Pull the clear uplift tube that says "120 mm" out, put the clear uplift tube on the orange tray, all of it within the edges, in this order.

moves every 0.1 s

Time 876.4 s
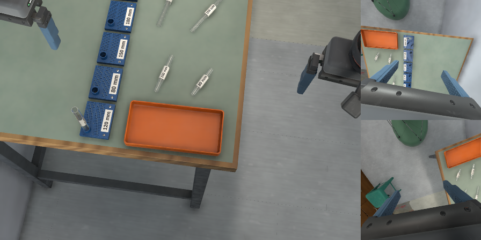C570 R563655317500600500404500527110e681618276 L432651344500600500404500527110e360623244

R501499498 L501498498500500500496
L501501497498498499500
L501506496495496499488
L502512495491494498500
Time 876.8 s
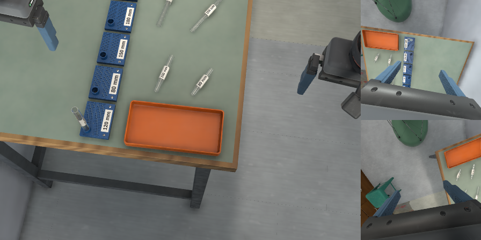C570 R563655317500600500404500527110e681618276 L432654343501600495403503523098e360623244

L502517495488491497493
L501520494486490497500
L501520494486490497492
L502519494486490497500
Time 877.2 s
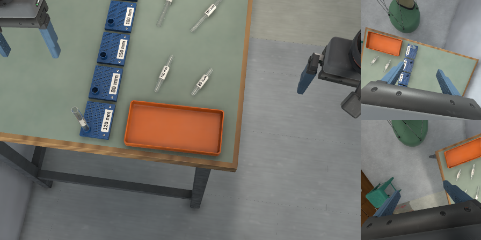C570 R563655317500600500404500527110e681618276 L433663342508596475401510507083e361622248

L502520495486490496493
L501520495486490496500
L501521495486490497493
L501520495486490497500
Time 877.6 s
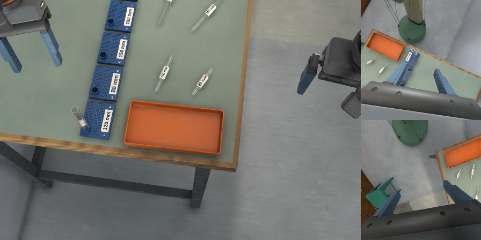C570 R563655317500600500404500527110e681618276 L433673340518588457402515489069e362623252

L502520495486490496492
L502519495486490496500
L502518496487490497493
L502518495487490497500
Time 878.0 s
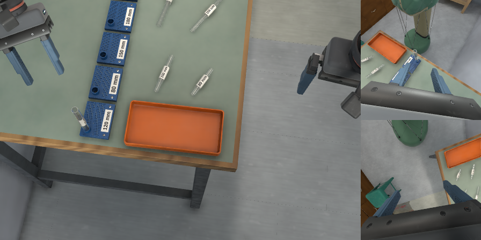C570 R563655317500600500404500527110e681618276 L434682339531576443406516471054e362626256

L503517495486490497496
L503516495486490497500
L504515494486490497500
L505514493486490496500
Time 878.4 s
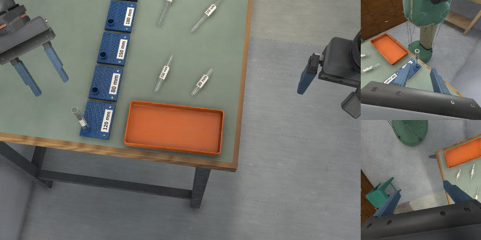C570 R563655317500600500404500527110e681618276 L435688338542563435411513456050e361630259

L506513494487490496500e501507510
L507511493486489497500e501507509
R501498499 L507509492486490497500e499510508
L507508492487491497500e496516505
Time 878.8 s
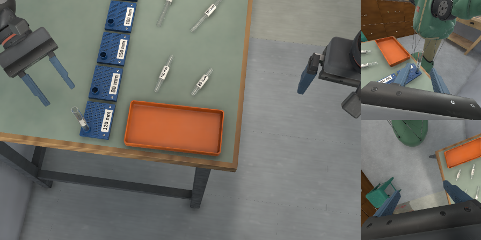C570 R563655317500600500404500527110e681618276 L438694335555546431420506441050e361632260

L507505493489492497500e490533501
L506503494492493498500e486547498
L504501495494495498500e487545497
L503499496497498499500e493533502
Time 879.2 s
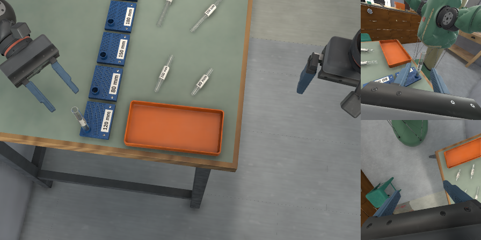C570 R563655317500600500404500527110e681618276 L440696333564535431427501432050e357644258

Le497522505
hold
L501498498500500500500
hold
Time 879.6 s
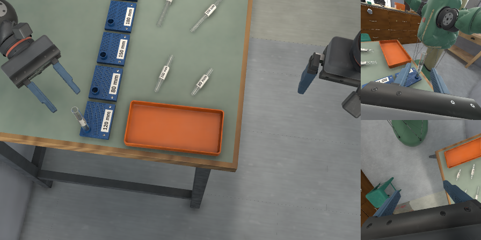C570 R563655317500600500404500527110e681618276 L440696333564534431427500432050e356647258

hold
L500498497
L501497496e498513502
L501496496
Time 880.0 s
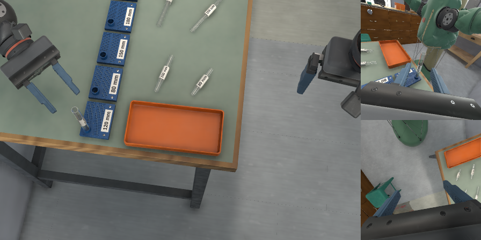C570 R563655317500600500404500527110e681618276 L440696333564534431427500432050e356647257

hold
hold
hold
L506502492500500500494
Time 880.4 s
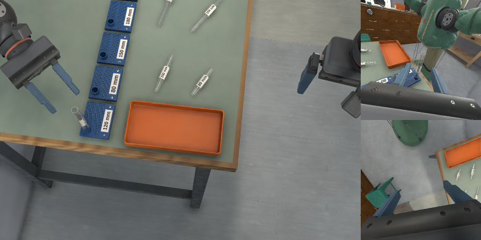C570 R563655317500600500404500527110e681618276 L440696333564534431427500432050e356646257

L512506486500500500486
L514506485e498510501
L512505487500500500492
L509504489
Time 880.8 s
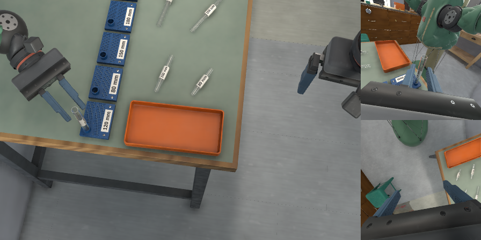C570 R563655317500600500404500527110e681618276 L446700327564534431427500432028e356645256

L506502492
L503500496
hold
L501499498500500500472
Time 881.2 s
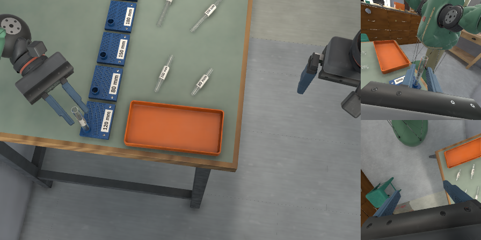C570 R563655317500600500404500527110e681618276 L447700326564534431427500432018e356645256

hold
hold
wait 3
L501495498e498513503
L501492498e497516501
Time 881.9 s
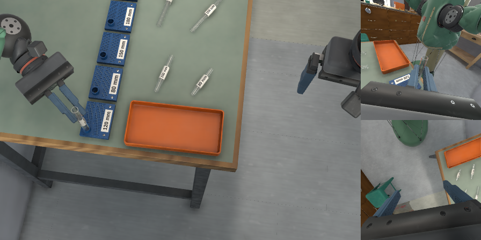C570 R563655317500600500404500527110e681618276 L447700326564534431427500432013e355645255

L500486498e496519500
L500482498e495523499
L501480498e495525500
L501483498e495528501
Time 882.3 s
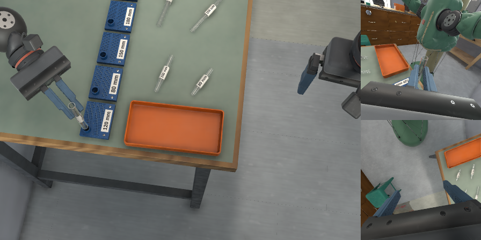C570 R563655317500600500404500527110e681618276 L447693325564534431427500432013e354649253

L501488499e497522503
Le499515505
hold
hold
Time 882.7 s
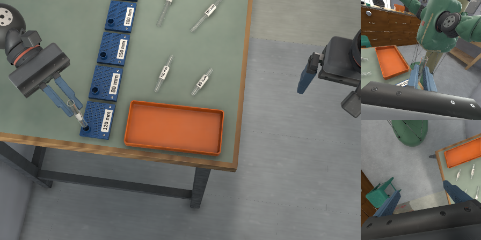C570 R563655317500600500404500527110e681618276 L447691326564534431427500432013e353653253

L505498498503499504500
L511498499505497509500
L517497499507495513500
L521498499508494515500
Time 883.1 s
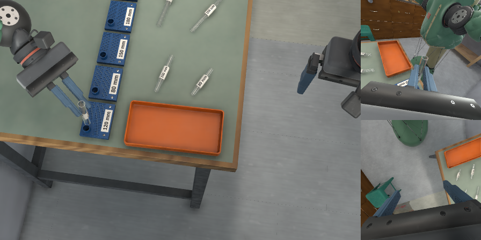C570 R563655317500600500404500527110e681618276 L451691326562545436430496429013e353651252

L523499499509493516500
L524501499509493516500
L525502499509493516500
L524503499508494515500
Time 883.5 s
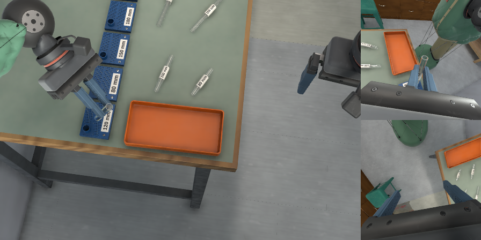C570 R563655317500600500404500527110e681618276 L463692326552569450440489421013e354653255

L518502498506496512500
L511502498504497508500
L508501498503497506500e502498507
L509501497503497505500e505463502
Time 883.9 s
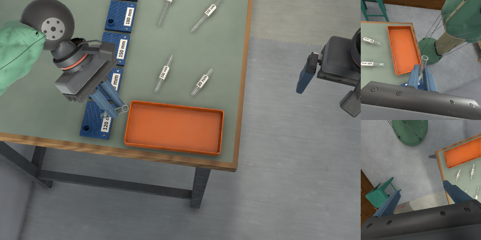C570 R563655317500600500404500527110e681618276 L468694326546577457445486417013e354663261

L511500497504497506500e508451503
L515502498505496509500e514441507
R501500499 L520505499507495513500e522430512
L524507499509494516500e529427516
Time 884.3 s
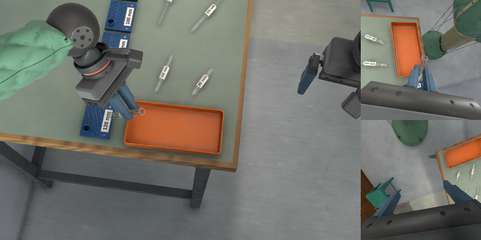C570 R563655317500600500404500527110e681618276 L474695326537586465452485414013e360639262

L526508499509494516500
L525509499509494516500
L523509499509494516500
L521510499509493516500
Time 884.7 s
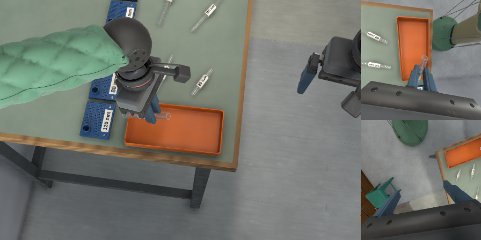C570 R563655317500600500404500527110e681618276 L486701326513597481465487407013e376608270

L521510499509493516500
L520511499509494516500e560450527
L519511499508494515500e552469532
L516512499508494516500e545484537
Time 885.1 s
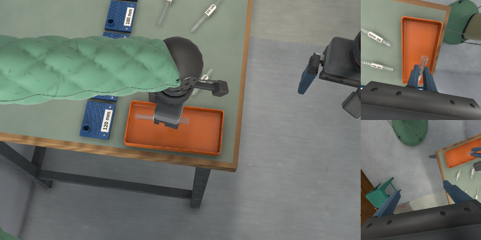C570 R563655317500600500404500527110e681618276 L495706326491599493477491403013e400587280

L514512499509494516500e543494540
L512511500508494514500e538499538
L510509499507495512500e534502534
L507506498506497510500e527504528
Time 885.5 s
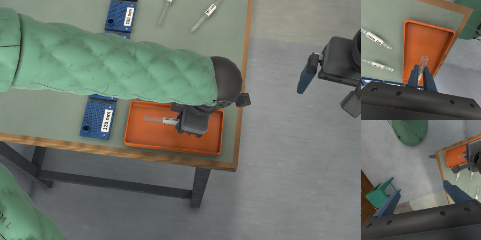C570 R563655317500600500404500527110e680618276 L499711326472596502485498401013e416585294

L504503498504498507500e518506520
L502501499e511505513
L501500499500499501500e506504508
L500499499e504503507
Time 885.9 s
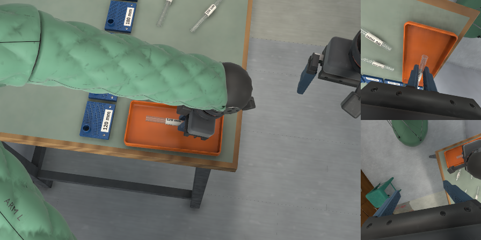C570 R563655317500600500404500527110e680618276 L500712326466594504487500401013e420586298

Le504503506
hold
hold
L501498499
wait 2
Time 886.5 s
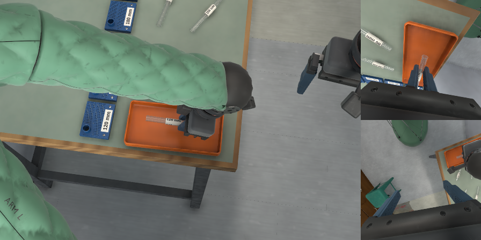C570 R563655317500600500404500527110e681618276 L500712326466594504487500401013e420586298

L502500499500500497500e490513506
L503502499500500493500e476525507
L501507499499500492500e473532510
L501512499499500494500e482528512
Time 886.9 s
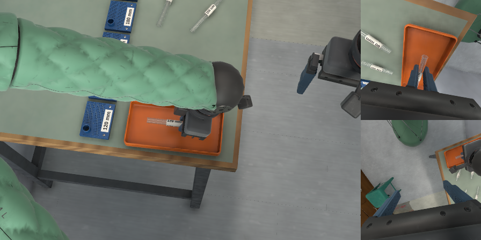C570 R563655317500600500404500527110e680618276 L500715326475597503488500401013e411594299

L502514499
L502511499500500499500
L502506498
L501503498
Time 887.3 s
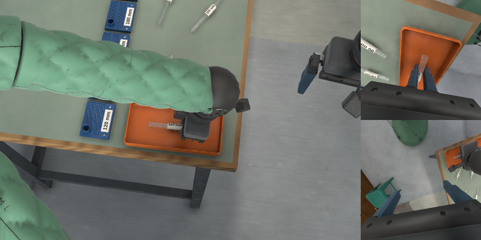C570 R563655317500600500404500527110e681618276 L501720326476597503488500401013e410598302

L500501499
hold
hold
hold
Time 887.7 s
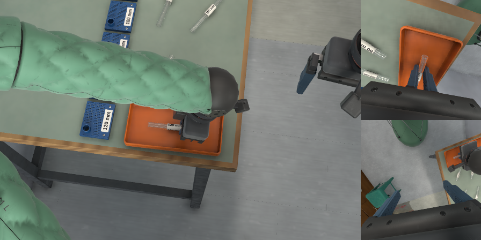C570 R563655317500600500404500527110e681618276 L501720326477597503488500401013e410598303

L501498499500500500519
hold
hold
hold
